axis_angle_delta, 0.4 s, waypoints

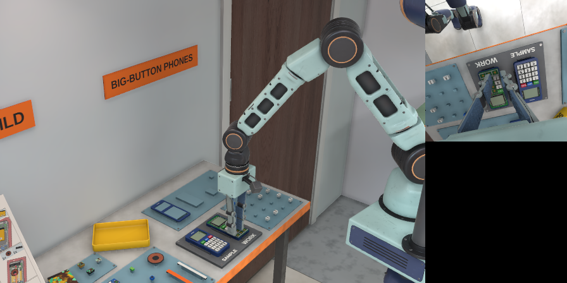R 378 285 45, 0 0 -100, -16 99 0, 22. Base. Camera -467 1121 898, 67 -59 -44, -66 -75 0

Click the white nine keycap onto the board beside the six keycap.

position: 6.5 -14.3 1.8
base: 0.0 0.0 0.0
